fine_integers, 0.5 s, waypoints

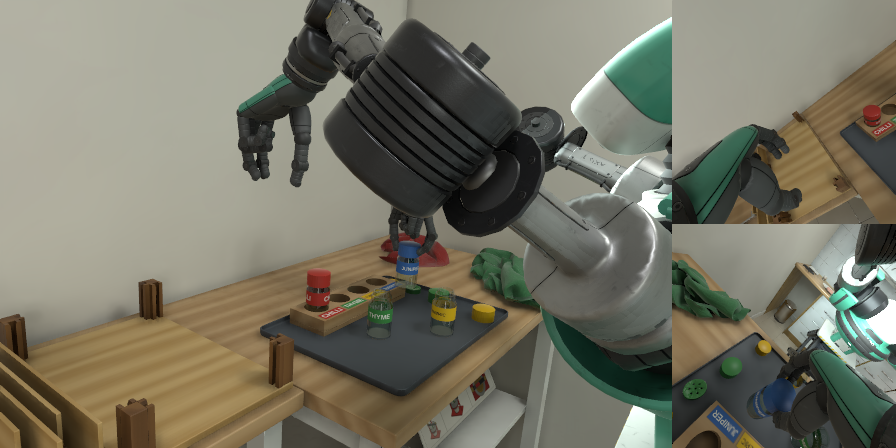R 534 -209 145, -2 1 -100, -98 -19 2, 36, tips 8 19 124, 24 71 125, 6 71 125, -10 43 56, -22 42 51. L 514 216 338, 0 1 -100, -100 1 0, 52, tips 15 -13 125, 24 -80 125, 6 -80 125, -10 -41 66, -21 -39 59. Base. Camera 7 745 449, 59 -77 -24, -79 -62 5
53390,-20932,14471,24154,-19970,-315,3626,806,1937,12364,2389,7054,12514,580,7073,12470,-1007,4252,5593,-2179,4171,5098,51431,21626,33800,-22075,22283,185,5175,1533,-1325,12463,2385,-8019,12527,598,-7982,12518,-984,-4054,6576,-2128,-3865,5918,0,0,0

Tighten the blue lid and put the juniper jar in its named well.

59872,-25047,13895,30442,-7675,-282,2094,1118,4839,11649,2239,5696,12162,546,5703,11984,-1043,4203,5573,-2138,4170,5086,51403,21648,33772,-22079,22283,180,5182,1519,-1337,12463,2384,-8036,12528,601,-8050,12519,-985,-4054,6590,-2038,-3837,5898,-7,8,0
